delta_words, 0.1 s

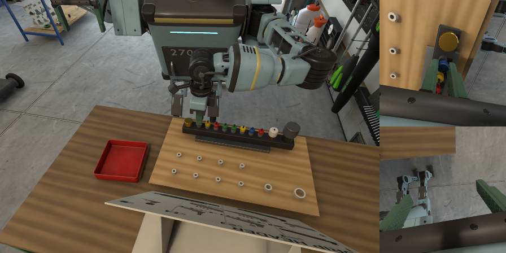R -344 305 714, 0 100 0, -100 0 7, 110. L 30 537 523, 0 100 0, 21 0 98, 17. Base. Camera 629, -1 74 67, 100 1 0

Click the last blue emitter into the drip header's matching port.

R right 0 L down 6 close 17 B500500500
